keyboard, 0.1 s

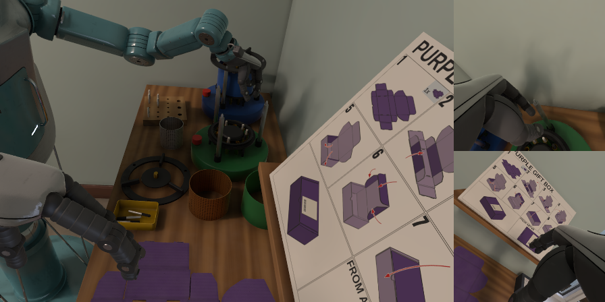R -113 265 161, 29 96 -3, 95 -29 -11, 96, tips 15 -12 123, 21 106 124, 4 106 125. L 115 447 810, 21 95 -21, -71 0 -70, 8, tips 15 -31 124, 16 -63 125, 6 -43 74. Base. Camera 710, 6 63 77, 100 -10 0

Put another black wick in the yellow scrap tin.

L> f16
